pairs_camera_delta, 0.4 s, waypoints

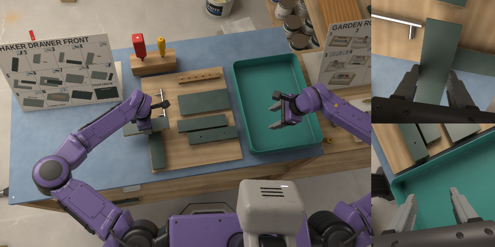R 321 -21 1131, -37 28 89, 10 -94 33, 60. L -150 6 1196, 1 34 94, 18 93 -34, 49. Base. Camera 2066, 0 -34 -94

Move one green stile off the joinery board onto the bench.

R: position x=+0 y=+0 z=+0 | L: position x=-122 y=-41 z=+23 rotation rx=+0.1 ry=-0.3 rz=+0.6 grip=-10 | base forward=+0 left=+0 turn_left=+0.0
